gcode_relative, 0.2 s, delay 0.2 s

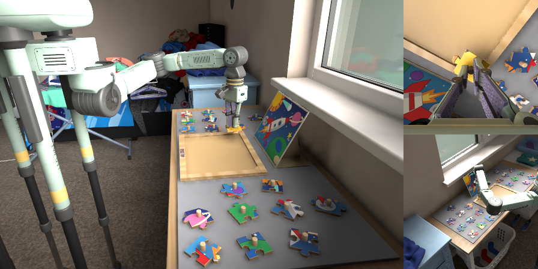R 683 100 80, -1 0 -100, -50 86 0, 9. Base. Camera 472 -826 452, 9 91 -41, 99 -11 -3

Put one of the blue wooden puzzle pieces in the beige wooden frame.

G91 G1 X0.1 Y0.2 Z-7.8 A0.0 B0.0 C0.0 S7.1
